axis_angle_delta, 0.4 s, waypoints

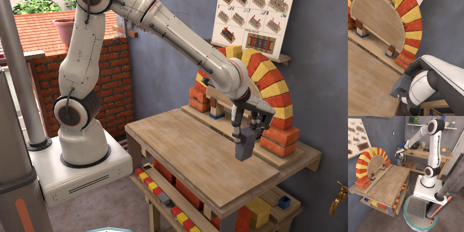R 539 -291 192, 1 0 -100, 100 -1 1, 50, tips 22 31 176, 33 102 178, 9 102 178, -14 58 81, -31 58 74. Base. Camera -155 -823 709, 52 72 -46, 81 -58 -1

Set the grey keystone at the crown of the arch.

position: 3.8 4.5 8.8; rotation: 0.60 -0.34 0.72 0.6; gripper: 3.5; thumb: 0.3 3.6 -1.0; index: -0.1 -1.7 -0.4; middle: 0.0 -1.6 -0.5; ring: 0.0 0.2 -0.2; little: 0.0 0.1 -0.1
base: 0.0 0.0 0.0
